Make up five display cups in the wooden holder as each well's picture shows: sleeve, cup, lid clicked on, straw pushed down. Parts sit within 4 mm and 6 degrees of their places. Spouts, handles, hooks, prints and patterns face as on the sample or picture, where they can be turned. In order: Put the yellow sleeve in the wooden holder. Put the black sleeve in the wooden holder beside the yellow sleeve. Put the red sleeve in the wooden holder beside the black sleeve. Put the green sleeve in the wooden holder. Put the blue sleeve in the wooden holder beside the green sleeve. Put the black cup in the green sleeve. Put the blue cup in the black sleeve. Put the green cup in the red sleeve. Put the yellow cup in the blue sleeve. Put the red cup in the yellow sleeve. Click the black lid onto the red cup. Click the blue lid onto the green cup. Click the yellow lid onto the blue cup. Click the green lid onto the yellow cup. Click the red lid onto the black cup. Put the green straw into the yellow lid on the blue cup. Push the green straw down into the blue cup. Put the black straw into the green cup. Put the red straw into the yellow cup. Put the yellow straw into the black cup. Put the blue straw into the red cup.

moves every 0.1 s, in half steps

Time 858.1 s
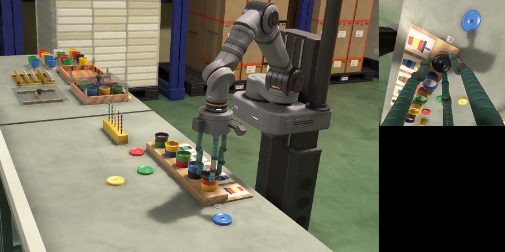C520 R526658583500600499512499401055e556545617

R500500500
hold
R500498500
hold
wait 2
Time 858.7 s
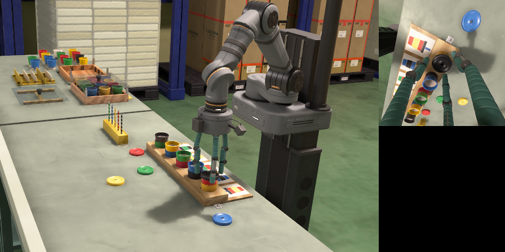C520 R526658583500600499512499401069e556545617

R500488500
R500474498
R503460486
R508458469
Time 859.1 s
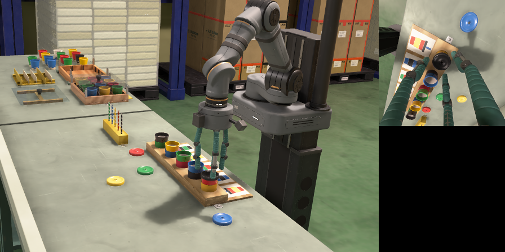C520 R527653582500600499512499401069e558543618

R514484444
R520518426
R521542418
R519554418
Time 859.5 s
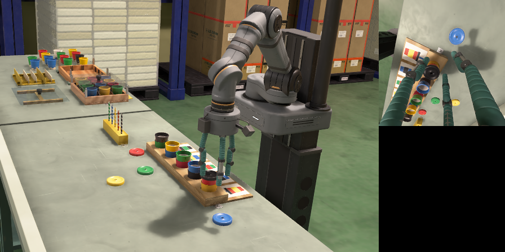C520 R531654567500600500512500401069e558549609

R518558422
R518558426e502566443
R515550442
R511538461
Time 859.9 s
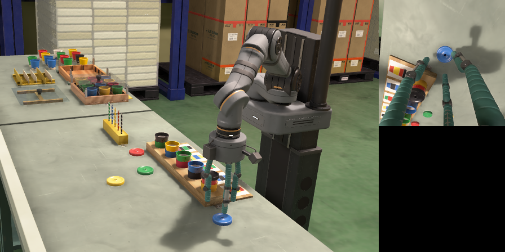C520 R535666552500600501512501401069e558562597

R504526478
R500516490
R501508496
R500502498500500500500
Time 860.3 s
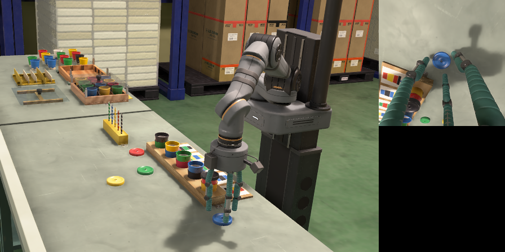C520 R535670549500600499512500401069e558566594

hold
hold
R500512502
R500524502
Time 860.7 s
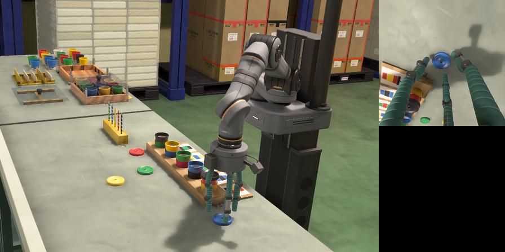C520 R535671549500600500512500401069e557566594

R500524500
R500518498
R500510500
hold
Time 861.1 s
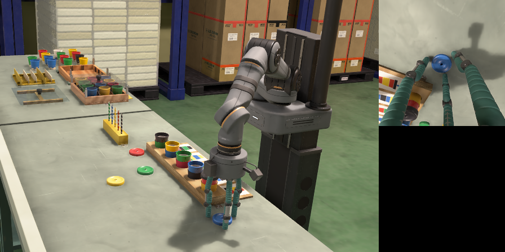C520 R535675549500600500512500401069e557569593

hold
R500500500500500500475
hold
hold
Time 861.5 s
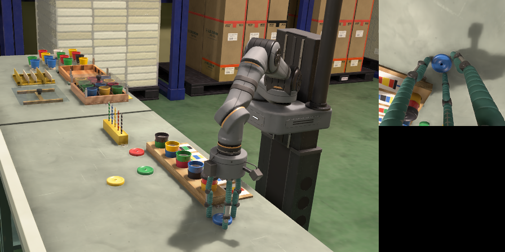C520 R535675549500600500512500401061e557569593

hold
hold
hold
hold
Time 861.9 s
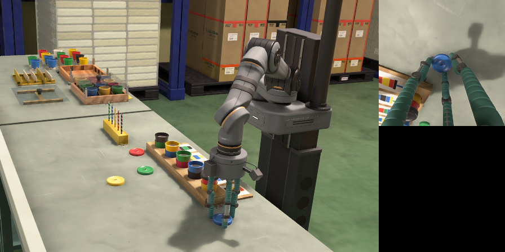C520 R535675549500600500512500401054e557569593

hold
R500486500
R500470500
R499444506
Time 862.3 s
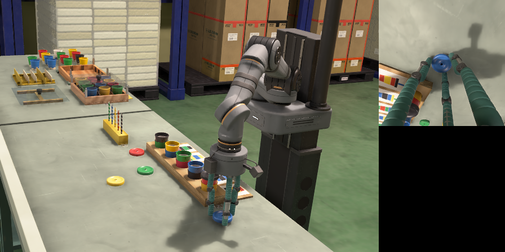C520 R535672549500600500512500401054e557566594

R495424515
R488420534
R478428555
R470448574
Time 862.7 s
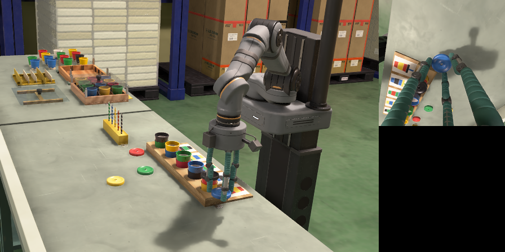C520 R532656556500600499512499401054e558554602

R466466587
R465482593
R464492595
R462494597
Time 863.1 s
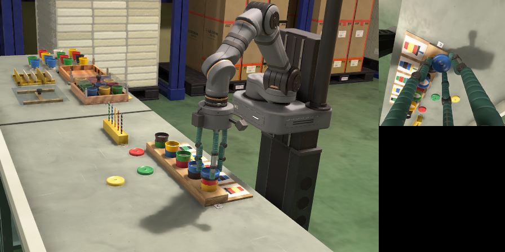C520 R525651576500600499512499401054e556545615

R462494597e491480551
R462494595
R464494595
R462494595
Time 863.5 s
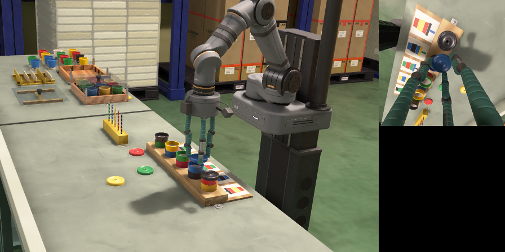C520 R516649597500600499512499401054e554540627

R463496593
R463502593
R466510587
R474518566
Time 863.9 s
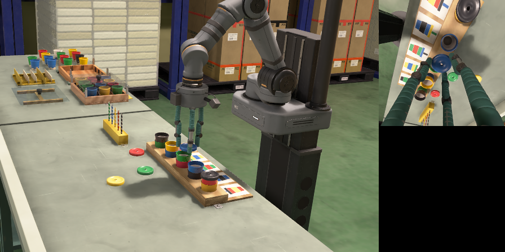C520 R509650617500600499512499401054e549537636

R484524544
R492522521
R499516506
R500508500
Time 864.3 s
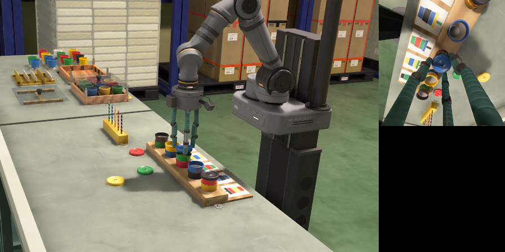C520 R506654623500600500512500401054e545538638

hold
hold
R500508500
R500516500498500500500
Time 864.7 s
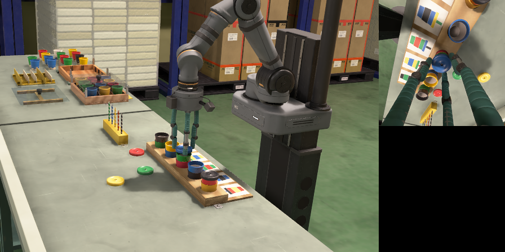C520 R506655623500600500512500401054e544539637

R500520500
R498520500
R500520500
R500520500
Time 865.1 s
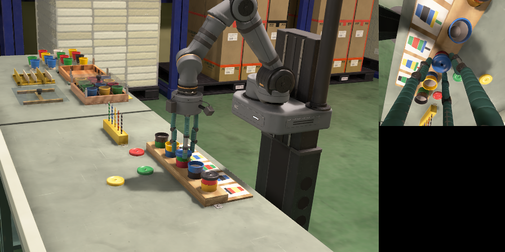C520 R506658623500600499512499401054e542540637

R500520500
hold
R500520500
hold
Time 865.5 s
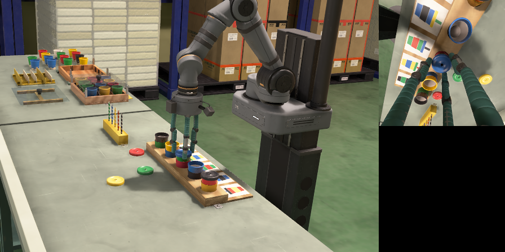C520 R506658623499600499512499401054e542540637

hold
R500510500
R500502500500500498515
R500500500
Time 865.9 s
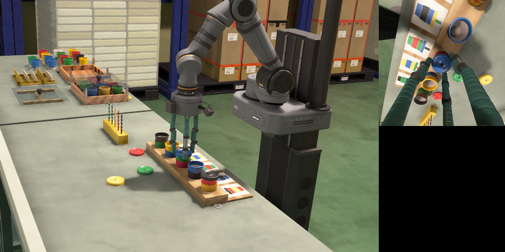C520 R506659623500600499512499401059e542540637

hold
hold
hold
hold
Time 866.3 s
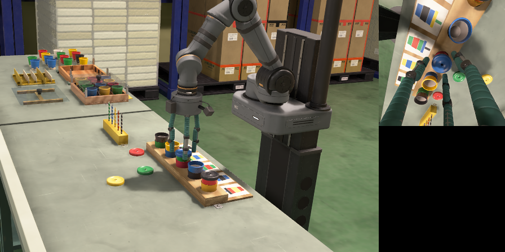C520 R506658623500600499512499401069e542540637

R500488500
R500474500
R491460496
R477454490
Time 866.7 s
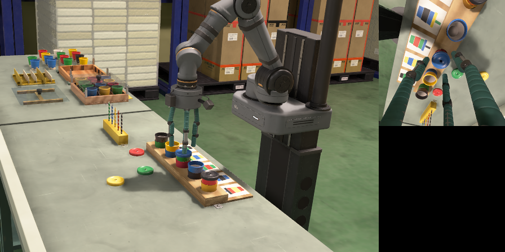C520 R505652622500600499512499401069e545538638

R451474479
R426500468
R415522462
R413532462
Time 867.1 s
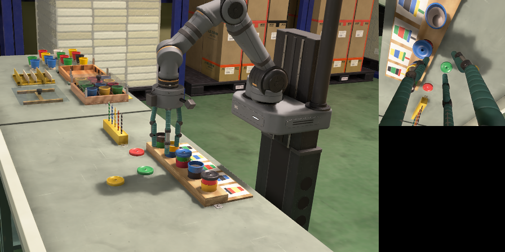C520 R489652615501600500512499401069e534542635

R415534462500500502500e430554473
R413536462
R412538460
R411538462
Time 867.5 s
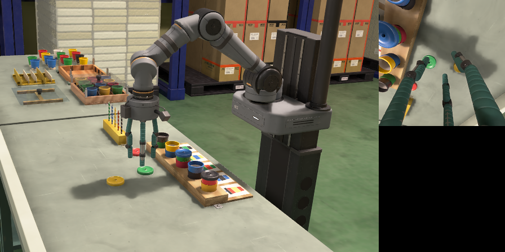C520 R470660607501600500512500401069e518554629

R415538464
R423538466
R440534473
R457530480
